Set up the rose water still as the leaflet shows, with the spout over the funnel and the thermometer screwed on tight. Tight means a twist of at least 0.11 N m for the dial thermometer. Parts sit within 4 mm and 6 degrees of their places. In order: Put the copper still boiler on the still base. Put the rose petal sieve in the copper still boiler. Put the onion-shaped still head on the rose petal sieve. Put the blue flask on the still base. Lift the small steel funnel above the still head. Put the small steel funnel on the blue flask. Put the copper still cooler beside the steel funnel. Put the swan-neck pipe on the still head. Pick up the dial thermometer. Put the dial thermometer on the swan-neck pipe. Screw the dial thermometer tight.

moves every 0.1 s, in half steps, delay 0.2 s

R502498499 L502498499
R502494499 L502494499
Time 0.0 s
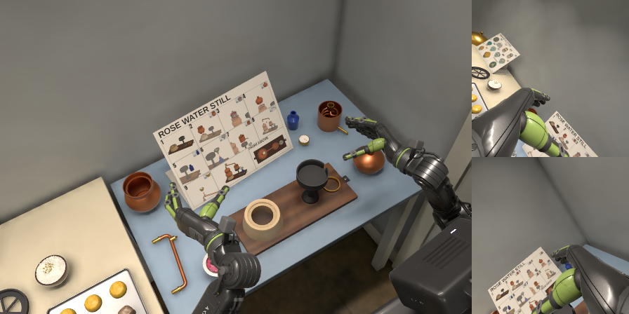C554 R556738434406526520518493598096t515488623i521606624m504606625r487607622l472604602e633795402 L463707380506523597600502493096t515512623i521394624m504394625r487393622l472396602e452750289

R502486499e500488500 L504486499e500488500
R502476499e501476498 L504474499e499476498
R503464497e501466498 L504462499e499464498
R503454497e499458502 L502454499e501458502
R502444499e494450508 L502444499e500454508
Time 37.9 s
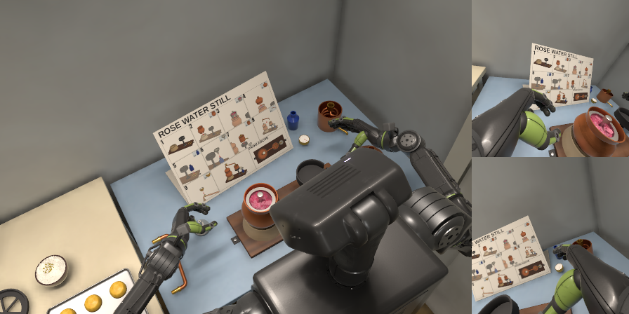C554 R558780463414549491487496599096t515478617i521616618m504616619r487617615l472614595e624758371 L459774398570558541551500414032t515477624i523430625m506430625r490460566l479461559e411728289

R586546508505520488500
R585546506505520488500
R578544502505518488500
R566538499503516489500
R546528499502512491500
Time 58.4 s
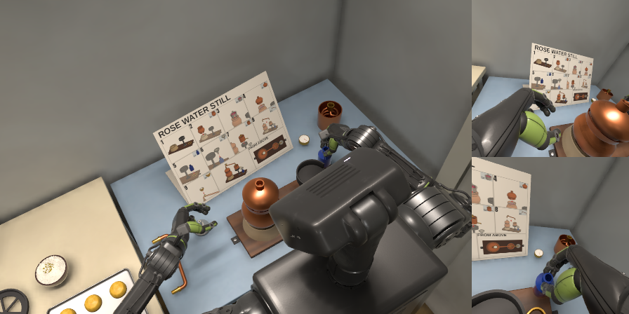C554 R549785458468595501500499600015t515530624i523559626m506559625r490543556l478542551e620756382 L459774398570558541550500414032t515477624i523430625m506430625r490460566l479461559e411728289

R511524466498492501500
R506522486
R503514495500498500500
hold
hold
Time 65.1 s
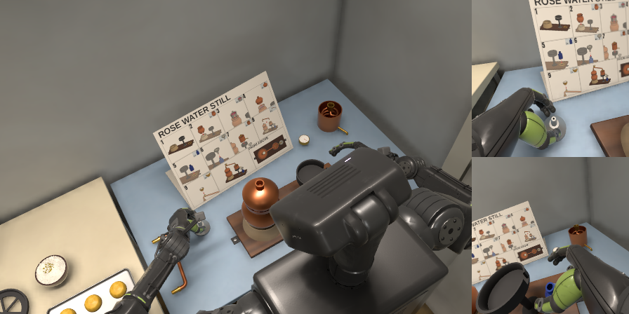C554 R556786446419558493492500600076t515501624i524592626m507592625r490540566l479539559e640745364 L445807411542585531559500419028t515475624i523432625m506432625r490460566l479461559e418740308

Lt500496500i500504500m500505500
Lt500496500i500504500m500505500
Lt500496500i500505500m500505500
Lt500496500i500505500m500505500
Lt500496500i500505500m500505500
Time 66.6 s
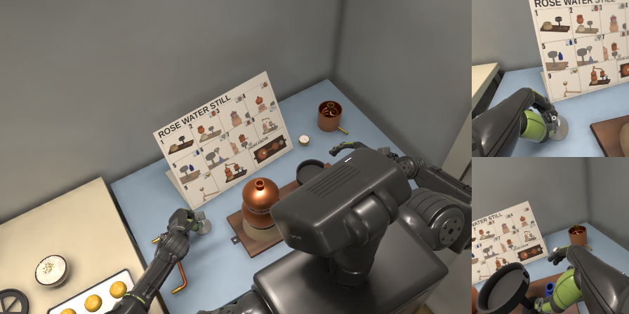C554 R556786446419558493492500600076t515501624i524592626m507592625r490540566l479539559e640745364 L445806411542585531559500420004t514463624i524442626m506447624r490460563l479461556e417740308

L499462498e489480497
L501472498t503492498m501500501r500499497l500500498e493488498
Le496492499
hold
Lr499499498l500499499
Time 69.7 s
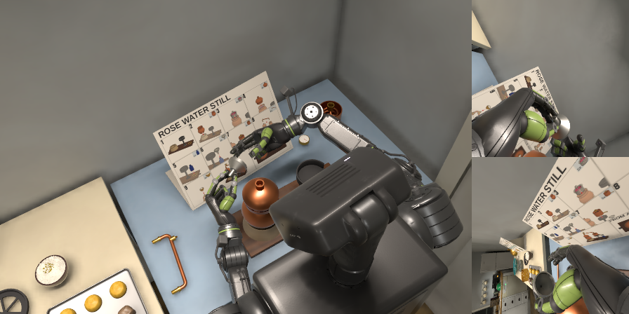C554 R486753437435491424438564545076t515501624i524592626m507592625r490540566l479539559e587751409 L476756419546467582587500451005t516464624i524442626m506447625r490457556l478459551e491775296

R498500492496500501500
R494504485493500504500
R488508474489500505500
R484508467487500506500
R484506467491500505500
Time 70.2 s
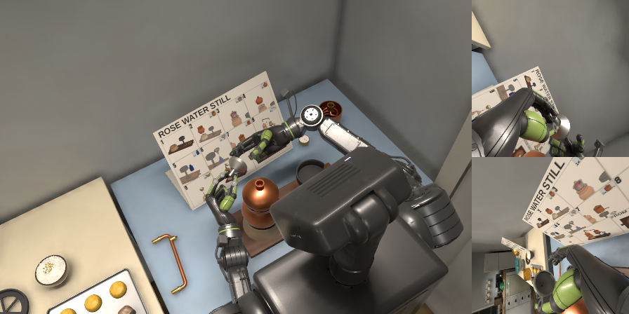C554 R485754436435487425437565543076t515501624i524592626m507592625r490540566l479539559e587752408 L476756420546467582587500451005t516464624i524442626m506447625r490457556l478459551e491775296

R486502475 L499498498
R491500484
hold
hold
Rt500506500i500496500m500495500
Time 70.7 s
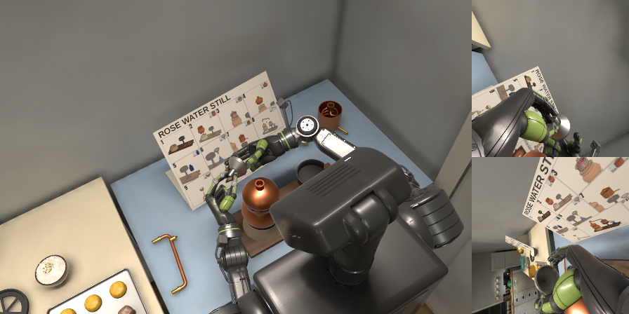C554 R482755430436481426435565539076t515501624i524592626m507592625r490540566l479539559e586755404 L476756420546467582587500451005t516464624i524442626m506447625r490457556l478459551e491775296

hold
Rt500506500m500495500
Rt500505500i500496500m500495500
Rt500505500i500496500m500495500
Rt500505500i500496500m500495500
Rt500505500i500496500m500495500
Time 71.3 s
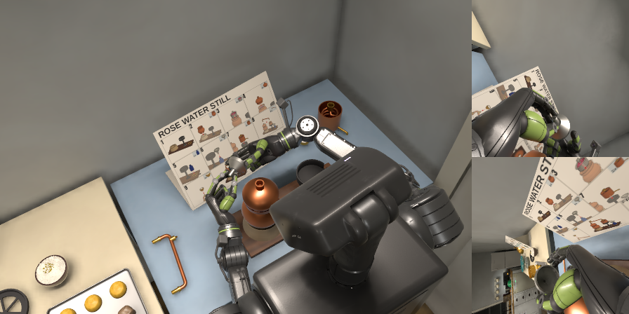C554 R482755430436481426435565539062t515509624i524586626m507585625r490540566l479539559e586755404 L476756420546467582587500451005t516464624i524442626m506447625r490457556l478459551e491775296

Rt500504500i500496500m500495500
Rt500504500i500495500m500495500
Rt500499500i500495500m499500500
Ri500495500m500501500
Rt500503500i500499500m500498500
Rt500509499i499498499m500495499r500500498l500500498 Lt501491497
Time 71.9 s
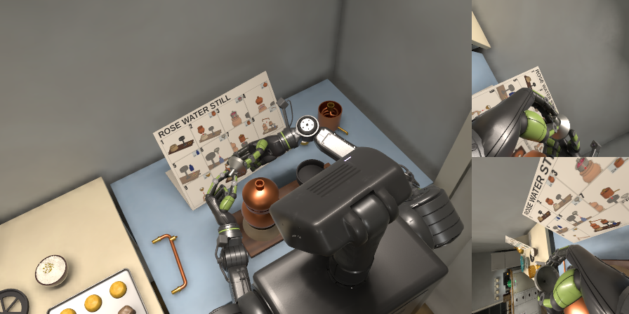C554 R482755430436481426435565539053t515512624i524580626m506580626r490540566l479539559e586755404 L476756420546467582587500451005t516464624i524442626m506447625r490457556l478459551e491775296

Rt501511499i499497499m500494499r500500497
Rl501500497
Ri500495500r500500497
Rr500500497l501501498 Lt501494499i499506498m500499501l500500501
Rl500500498 Lr500500501
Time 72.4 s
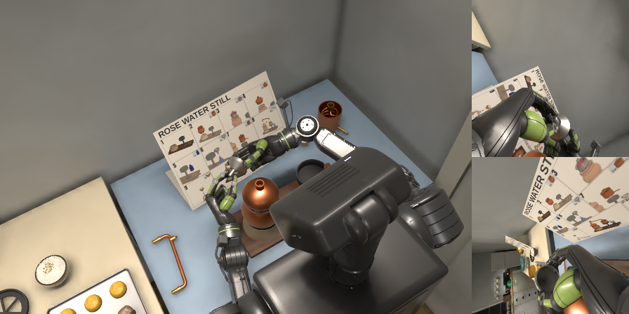C554 R482755430436481426435565539051t515513624i524579625m506579625r490540563l479539557e586755404 L476756420546467582587500451005t515464624i524442626m506447625r490457556l478459551e491775296

Rr500500497l500500498 Lr500501502l501500502
Lt502494498m500502498
Rr500501497l500501498
hold
R499498496 Lt502493498m499500500
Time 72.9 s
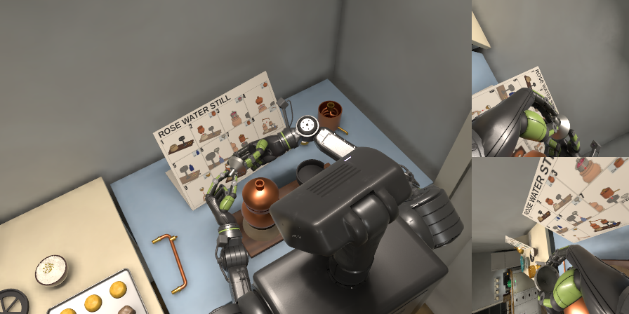C554 R482755430436481426435565539051t515513624i524579626m506579625r490540559l479539554e586755404 L476756420546467582587500451005t515464625i524442626m506446625r490458558l479459553e491775296

Rr500501498l500501498
Lt502494498m500501500
hold
Rr499501499l500501500
Lt501497499i499503499
Lt500499500i500499500m500499500
Lt500502500i500498500m500497500
Lt500504500i500496500m500495500
Lt500510500i500490500m500487501r500500502l500501501
Lt500510500m500487501r500502503l500500503
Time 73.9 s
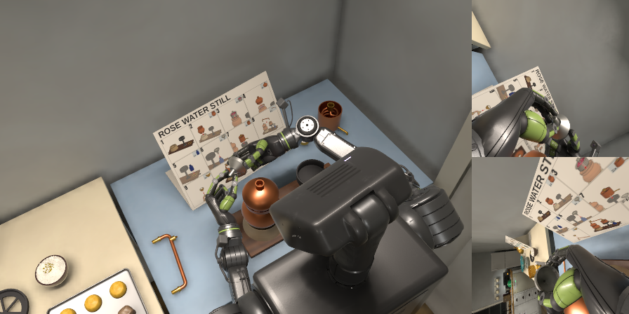C554 R482755430436481426435565539051t515513624i524579626m506579625r490542556l478542551e586755404 L476756420546467582587500451009t515466624i524440626m506445624r490458558l479459553e491775296

Lt500506500i500494500m500490501r500503504l500502505
Lr500502504
Lm500498500r500500502
Lr500500502l500500502
R503498503 L495498491t500503500i500498500m500497500r500500502
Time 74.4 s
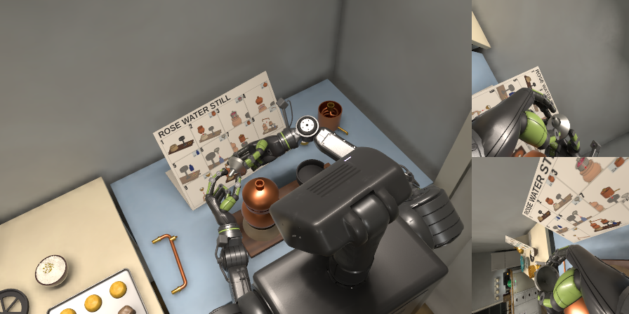C554 R482755430436481426435565539051t515513624i524579626m506579625r490542556l478542551e586755404 L476756420546467582587500451029t515475624i524431626m506432625r490461563l478461558e491775296

R511496516502500499500 L489498478r500500502l501500501
R529494527508498498500 L481498472495500504500t500502500l501500501
R550494533518494497500 L477498473488502508500r500499501
R569496536529492493500 L477498478481502512500
R587496533541488490500 L474498483474502518500
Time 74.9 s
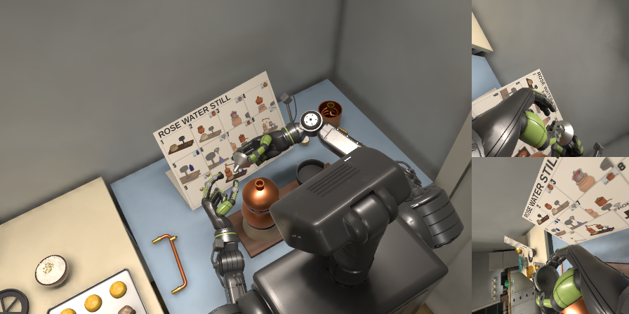C554 R486755434436485424436564541051t515513624i524579626m506579625r490542556l478542551e587754406 L473756416547470583587500451034t515478624i524429626m506429625r490460565l479461559e488776292

R593496526547484488500 L473498487470504519500
R590496521549484490500 L474498489468504520500
R587498518551484489500 L474498491468504520500e408480492
R584498515553484488500 L475498493468504520500e412476499
R581498513552484487500 L477498492468504520500e408468507
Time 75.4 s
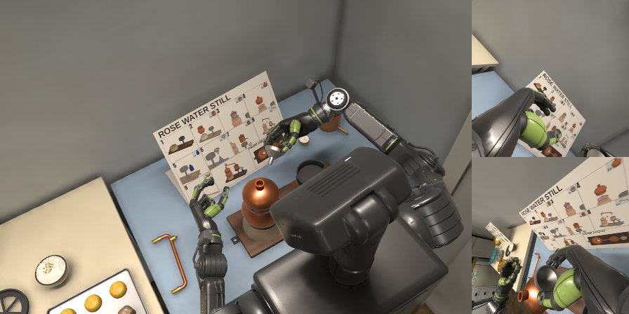C554 R510756442446523419435550557051t515513624i524579626m506579625r490542556l478542551e600746410 L466757412552501585585501448034t515478624i524429626m506429625r490460566l479461560e466773285

R577500513550484487500 L477498494468502520500e410462512
R574502509551482489500 L475500495468502520500e418460518
R576504509551482489500 L474500495468504520500
R575508507550484487500e566462476 L474500495470504519500
R574514503550486487500 L473500493474504516500
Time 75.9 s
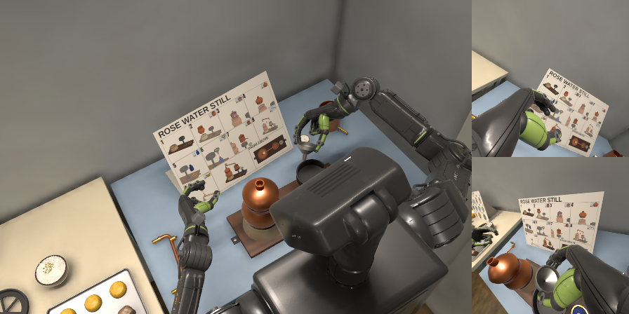C554 R535759447465569437429524566051t515513624i524579626m506579625r490542556l478542551e620735407 L459759411550539577583501445034t515478624i524429626m506429625r490460566l479461560e439762289

R566528497549486490500 L473500493477502513500
R553548490547484490500 L477500494484502511500
R540562488541486490500 L484500496492500507500
R527564486531490493500
R513554488520494496500
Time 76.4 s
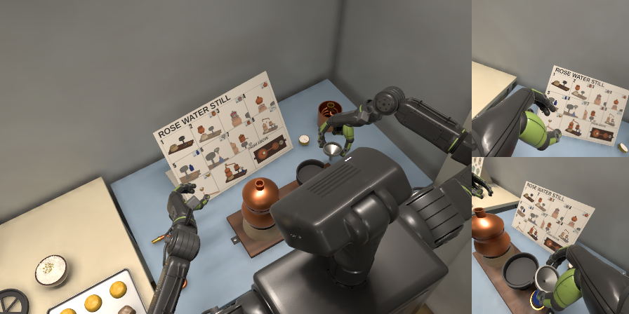C554 R552769448480592468422505563051t516513624i524579626m506579625r490542556l478542551e634727398 L453761410546558567582501443034t515478624i524429626m506429625r490460566l479461560e430755292

R504542493512496497500
R501524496
R499508496
hold
hold
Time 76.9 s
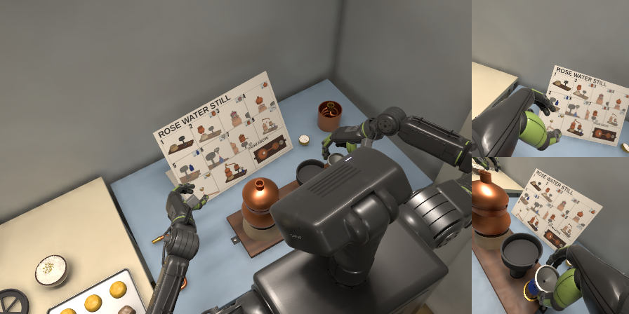C554 R555781447484597480420499559051t516513624i524579626m506579626r490542556l478542551e638728393 L452761410546558567582500443034t515478624i524429626m506429625r490460566l479461560e429755293

hold
R496500495
R494504493
R492506494499500498500
R492506494
R496510495
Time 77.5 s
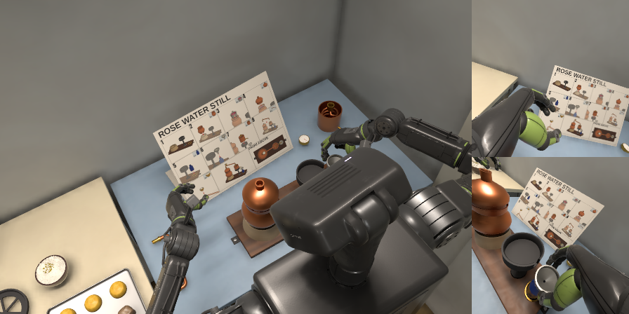C554 R554782446484597479420500559051t516513624i524579626m506579626r490542556l478542551e638728393 L452761410546558567582501443034t515478624i524429626m506429625r490460566l479461560e429755293

R499514496
R499518498
R499520498
R499516498
R499512498
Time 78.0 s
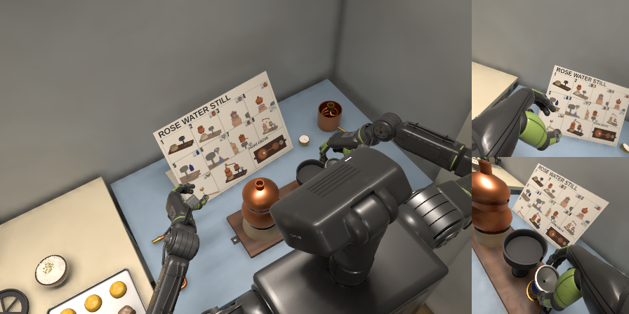C554 R553786445485597479420500559051t516513624i524579626m506579626r490542556l478542551e636731393 L452761410546558567582501443034t515478624i524429626m506429625r490460566l479461560e429755293

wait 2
R501498498
hold
Rt500507500i499497500m500496499r500501500
Rt500502500i500499500m500499500r500501500
Rt500499500i500501500m500501500r500499500
Rt500497500i500503500m500503500r500499500
Rt500495500i500505500m500505500
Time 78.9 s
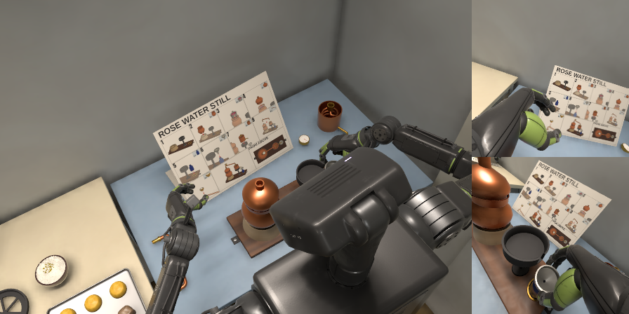C554 R553789445485597479420500559053t516512624i524580626m506580626r490543556l478542551e636733392 L452761410546558567582501443034t515478624i524429626m506429625r490460566l479461560e429755293

Rt500489500i500511500m500511500r500499504l501498502
Rt500492500i500509500m500509500l500499503
Rr500499507l501498505
R499494498t500495500i500505500m500505500l500499503
R500484500t500485499i500514499m500516500r500500504
R502470501i500514499r500500502l500500502
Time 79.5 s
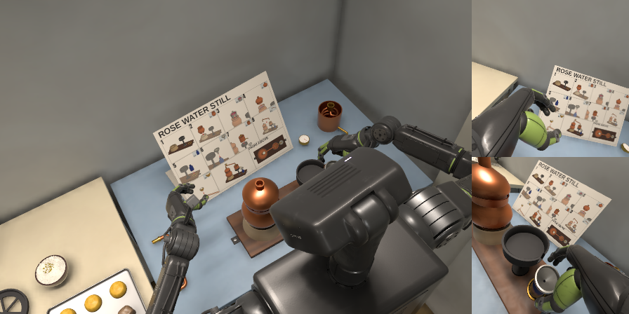C554 R553789445485597479420500559073t515503624i524591626m506591626r490541561l478540554e636733392 L452761410546558567582501443034t515478624i524429626m506429625r490460566l479461560e429755293

R503456503m500510499r500500502
R504450507501504502500
R505460524500512508500r500500501l500500502
R504476543498522515500
R507492558498534521500
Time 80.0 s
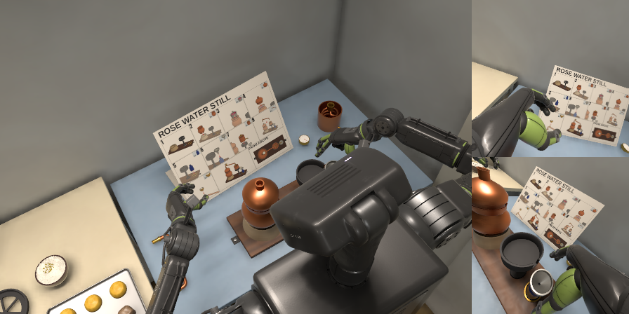C554 R554781447484597480420500560096t515488623i524604625m506606625r490540565l478540558e638728393 L452761410546558567582501443034t515478624i524429626m506429625r490460566l479461560e429755293

R510504570500544527500l501499501
R513512573498548530500
R517516570498548530500
R517516566498548530500
R517516564498548530500
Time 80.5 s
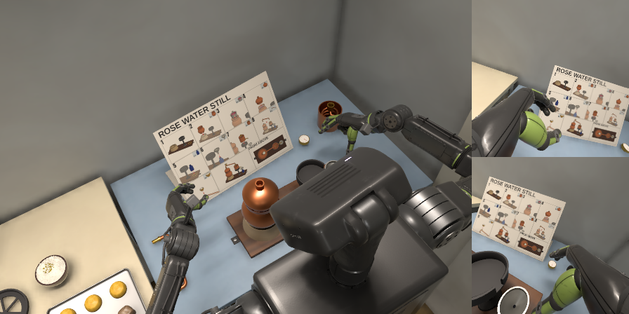C554 R555779464459590488446487583096t515488623i524604625m506606625r490540566l479539560e636734391 L452761410546558567582501443034t515478624i524429626m506429625r490460566l479461560e429755293

R517516564500550529500
R517516564500550529500
R518518568501550531500
R519518570500548529500
R516520566500544527500
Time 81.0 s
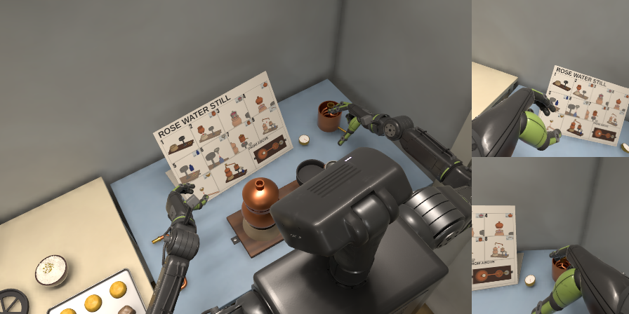C554 R560784483435575511494480598096t515488623i524604625m506606625r490540566l479539560e628746388 L452761410546558567582501443034t515478624i524429626m506429625r490460566l479461560e429755293

R509520560499538523500
R505518544499528517500
R500512529500518508500
R500504513
R501498502
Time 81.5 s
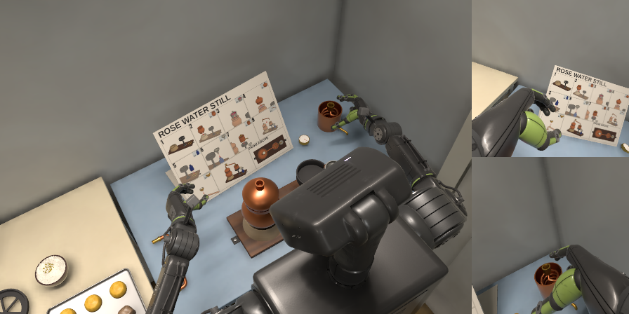C554 R563789501428558536534484593096t515488623i524604625m506606625r490540566l479539560e611759389 L452761410546558567582501443034t515478624i524429626m506429625r490460566l479461560e429755293

hold
hold
hold
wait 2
R500496500501500502500
hold
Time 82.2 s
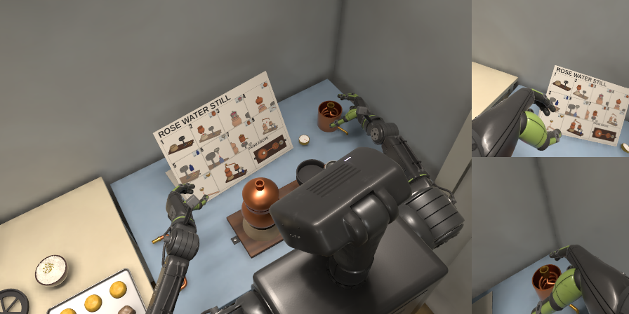C554 R563790504428558539537484591096t515488623i524604625m506606625r490540566l479539560e607760389 L452761410546558567582501443034t515478624i524429626m506429625r490460566l479461560e429755293

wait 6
Ri499502499r500499502
Ri498502499m499500500r500499519l501498508
Ri498502499m498500500r498514543l500504531
Ri498503499r497551552l496531547
Rr497565535l491559535
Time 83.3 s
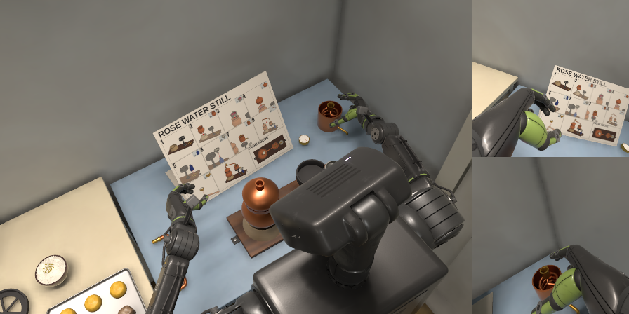C554 R563790504428557539538484591096t515488623i522602625m506606625r490538578l480537565e608760389 L452761410546558567582501443034t515478624i524429626m506429625r490460566l479461560e429755293

Rm499500500r500545512l492555513
Rr501520499l498532497
Rr500509498l501513495
R500498500500502500500l501508496
R500500506501504502500
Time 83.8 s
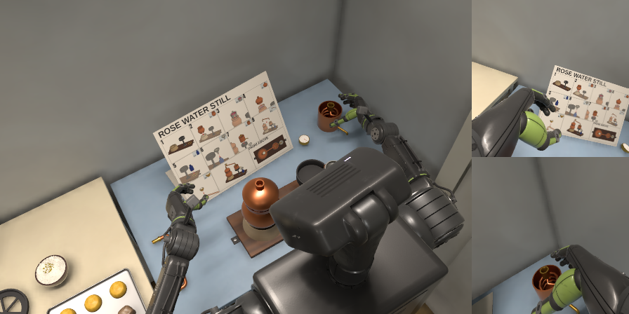C554 R563790504428557539538484591096t515488623i521605624m504606625r488601622l472598606e608760389 L452761410546558567582501443034t515478624i524429626m506429625r490460566l479461560e429755293

R500504515499506504500l499504498
R501510523499508504500
R499512525500510506500
R500510521501508504500
R500504513501506502500
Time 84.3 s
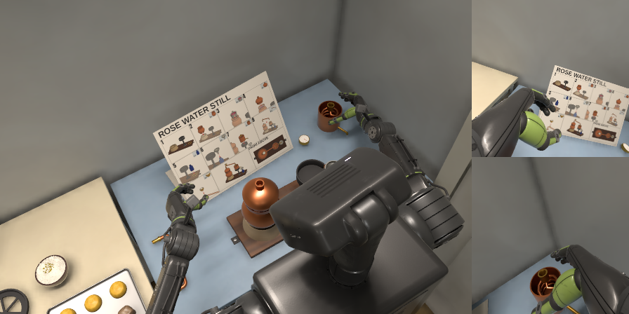C554 R563792508428555543543486589096t515488623i521606624m504606625r487607621l472604602e604760392 L452761410546558567582501443034t515478624i524429626m506429625r490460566l479461560e429755293

R502500506
R500498500
hold
hold
R494508502
R485522505
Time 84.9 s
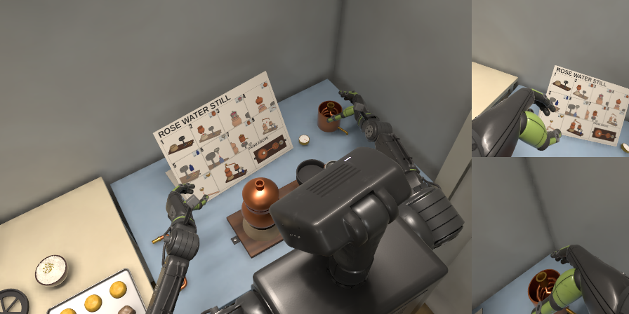C554 R563793511429554546546487588096t515488623i521606624m504606625r487607621l472604602e601759394 L452761410546558567582501443034t515478624i524429626m506429625r490460566l479461560e429755293

R479530508
R476532511
R474528510501498502500
R488520508500500500500
R507512504
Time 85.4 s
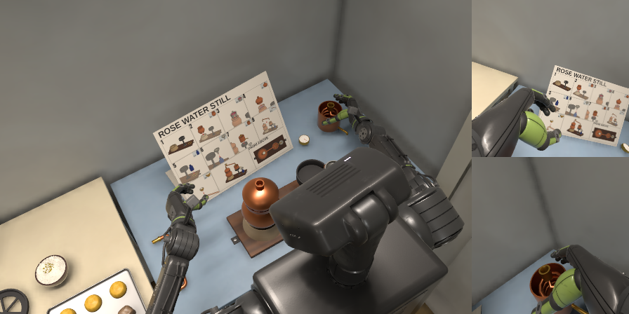C554 R559800513429554545546487588096t515488623i521606624m504606625r487607621l472604602e599756400 L452761410546558567582501443034t515478624i524429626m506429625r490460566l479461560e429755293

hold
hold
Rt500510501i500495501m500494500r500494500l500497502
hold
Ri500493501m500494500r500495500l500497502
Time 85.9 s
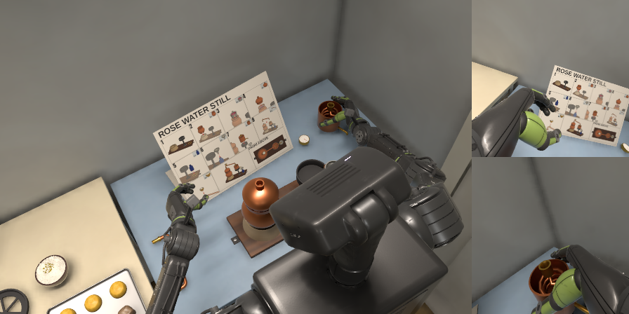C554 R558803515429554546546486588096t515488623i521606624m504606625r487607621l472604602e601750406 L452761410546558567582501443034t515478624i524429626m506429625r490460566l479461560e429755293

Rt499506500i500495500m500494500r500494500l500496502
Rt500501500i500495500m500494500r500494500
Ri500496500m500494501r500494500l500497501
Ri500501500m500495500r500494500
Rm500495500r500494500
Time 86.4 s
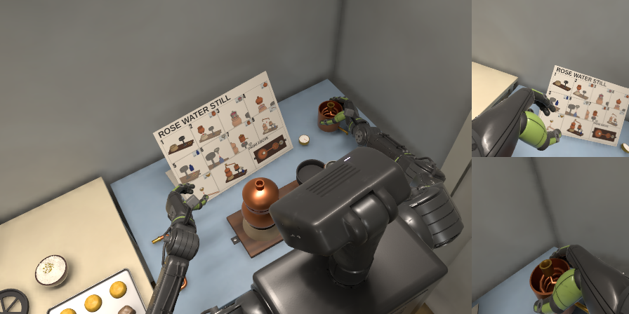C554 R558803515429554546546487588084t515498624i521596625m504597625r487597621l472599605e601750406 L452761410546558567582501443034t515478624i524429626m506429625r490460566l479461560e429755293

Rm500495500r500494500l501491504
Rt500510501i500496500m500499500r500498500l501493503
Rt500526501i500487502m500495500r500497500l501495502
Rt501541497i500480501m500491499r500495500
R497494497t501543495i500480501m500488499r501493500
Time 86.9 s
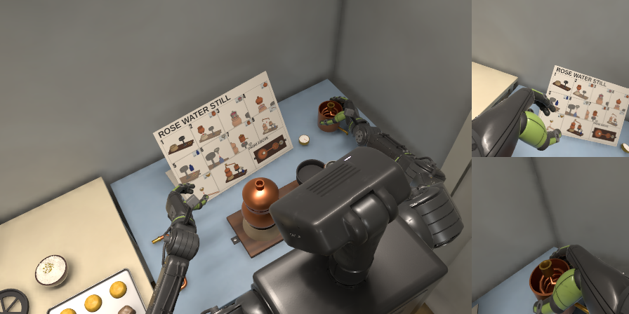C554 R558803515429554546546487588082t516497624i521596625m504592625r487590621l472592608e601750406 L452761410546558567582501443034t515478624i524429626m506429625r490460566l479461560e429755293

R491486498m500487499
R495476497e477534473
R501460498t502541495m501487499e468542464
R507452496e470536469
R506456498e480520483
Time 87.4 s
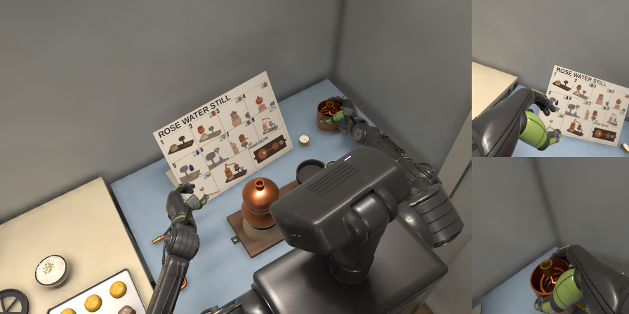C554 R556801515429554545546487588076t515501624i521593626m503592625r487591621l473588609e598754403 L452761410546558567582500443034t515478624i524429626m506429625r490460566l479461560e429755293

R504466499
R501480498
hold
hold
R499494498
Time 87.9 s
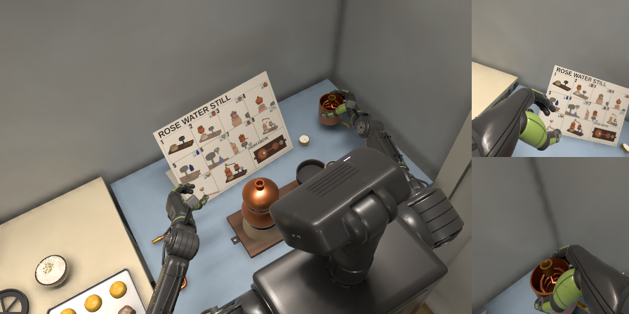C554 R558793514429554545546487588076t515501625i521593626m504592625r487591621l473588609e594759397 L452761410546558567582501443034t515478624i524429626m506429625r490460566l479461560e429755293

hold
R496486487500498500500
R493478471500494500500
R488464452500488500500
R483452434500480500500
R481442422502472499500
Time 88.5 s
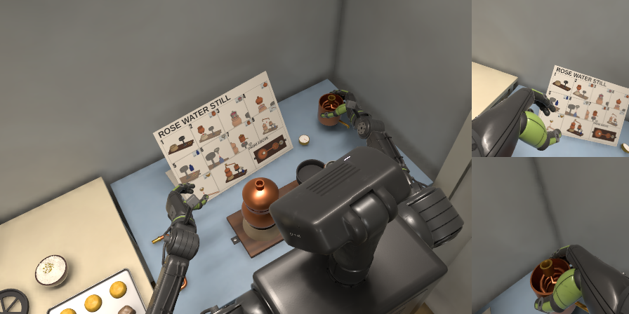C554 R557791512428554544544487589076t515501625i521593626m504592625r487591621l473588609e595761395 L452761410546558567582501443034t515478624i524429626m506429625r490460566l479461560e429755293

R479440415500464500500
R476438413500458500500t503541495i499481500
R474438414500452500500
R472438414498450501500e563462500
R474438414498448501500
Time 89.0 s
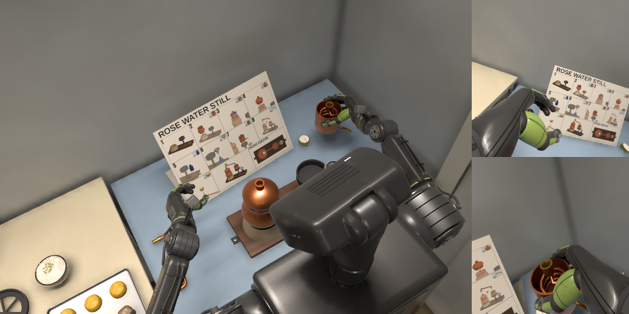C554 R551777491419554523519487597076t515501625i521593626m504592625r487591621l473589609e612760385 L452761410546558567582501443034t515478624i524429626m506429625r490460566l479461560e429755293

R474440414500446500500
R474442414500448500500
R471446410500448500500
R470452407500448500500
R470464407500452500500
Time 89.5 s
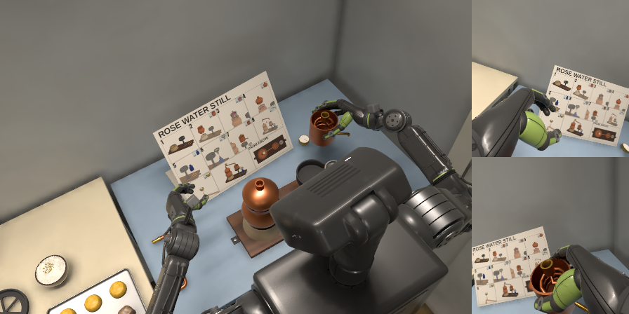C554 R544762467418554483472488595076t516501625i520592625m504592625r487591621l473589609e624752385 L452761410546558567582501443034t515478624i524429626m506429625r490460566l479461560e429755293

R470476405498456501500
R474494414498464501500
R479508429500472500500
R486518452500480500500
R493522477500490500500
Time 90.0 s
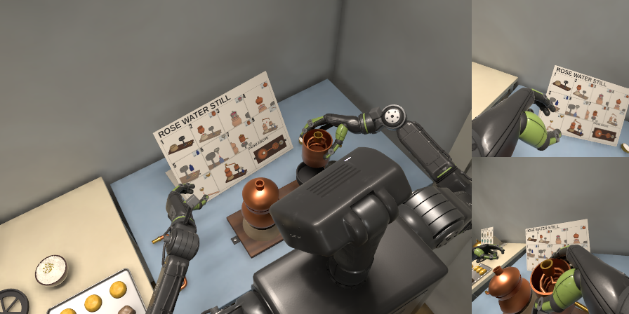C554 R536756441432554451436488576076t516501625i520592625m504592625r487591621l473589609e626750386 L452761410546558567582501443034t515478624i524429626m506429625r490460566l479461560e429755293

R497514490500496500500
hold
R501496498
hold
hold
hold
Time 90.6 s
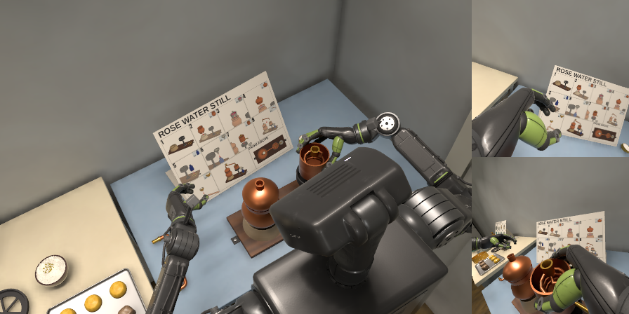C554 R534760434437554445429488569076t516501625i520592625m504592625r487591621l473589609e625752384 L452761410546558567582501443034t515478624i524429626m506429625r490460566l479461560e429755293

R499500498
R499506498502498499500
R499508498503498497500
R499506498
R499510498
R499514496
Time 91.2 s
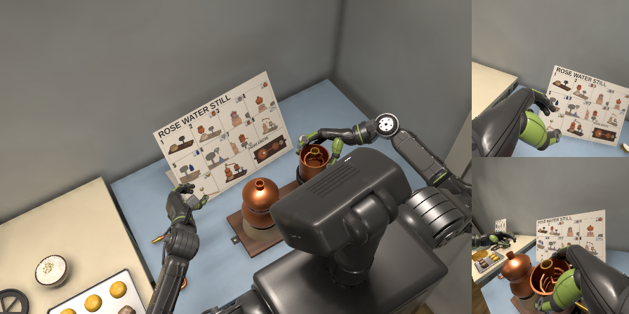C554 R534762434438556445428488568076t516501625i520592625m504592625r487591621l473589609e624752384 L452761410546558567582501443034t515478624i524429626m506429625r490460566l479461560e429755293

R499516496
R499518498
R499516498
R501510498
R501504498
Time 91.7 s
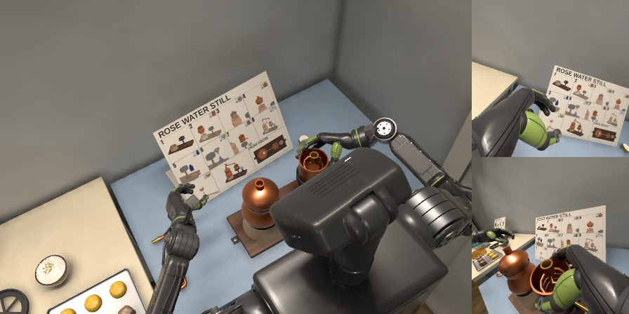C554 R534767434438556445428488568076t516501625i520592625m504592625r487591621l473589609e623754383 L452761410546558567582501443034t515478624i524429626m506429625r490460566l479461560e429755293

Rt501540495
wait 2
R499498498t500521500i500490501m500493500r500496500l500501500
Rt500500501i500500501m500499500r499500500l500501500
Rt500498500i500502500m500502500r500502500l500502499
Rt500497500i500504500m500504500r500505500l500503499
Rt500492499i500509499m500511500r501513500l500508497
Rt500490499i500510499m500511500r501509500l499513494
Rt500493499r500507500
